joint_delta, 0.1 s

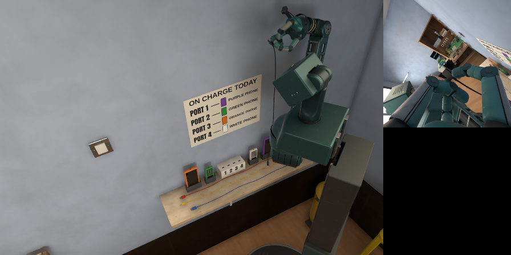R joints 82 89 67 148 -84 160, 271 -266 807, 51 83 -24, -4 -26 -97, 27, tips 0 30 106, 17 10 137, -13 8 137. Torso joints 766. Base. Camera -116 713 1285, 51 -57 -65, -81 -58 -12

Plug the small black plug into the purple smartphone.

R514492525521506503485t500499500i490494493m509494493
